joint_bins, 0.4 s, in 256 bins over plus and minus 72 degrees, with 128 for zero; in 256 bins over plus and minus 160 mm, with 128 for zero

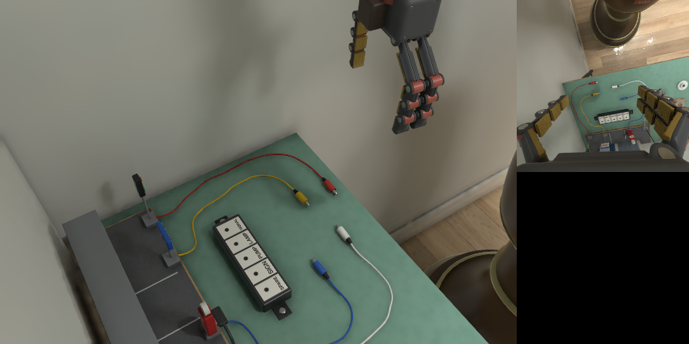R joints 20 1 25 109 0 45 -19, 465 -162 250, 0 0 -100, 2 100 0, 132. Torso joints 253. Camera 819 283 734, -22 -61 -76, -93 38 -3

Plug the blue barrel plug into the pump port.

116 139 132 121 124 118 169 166 128
